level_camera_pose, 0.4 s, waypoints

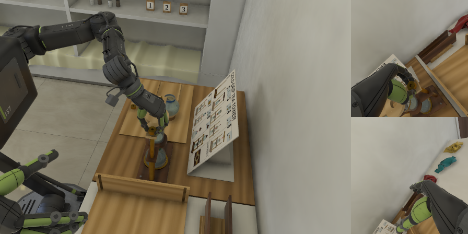R -154 393 246, 73 29 63, 54 33 -78, 96, tips 15 -12 123, 21 106 124, 4 106 125, -13 107 122, -28 104 102. L -33 626 616, 1 100 1, -98 0 19, 17, tips 17 -31 124, 24 -64 126, 5 -63 125, -10 -43 56, -22 -42 51. Base. Camera 1699, 5 68 73, 100 -7 0
R462598312573529563554533422096t500500500i500500500m500500500r500500500l500500500 L492657404501600501402500519017t500500500i500500500m500500500r500500500l500500500 B500500500

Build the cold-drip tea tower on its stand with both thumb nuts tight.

L492656404501600500411500545003t502471488i497516495m500514493l501500500
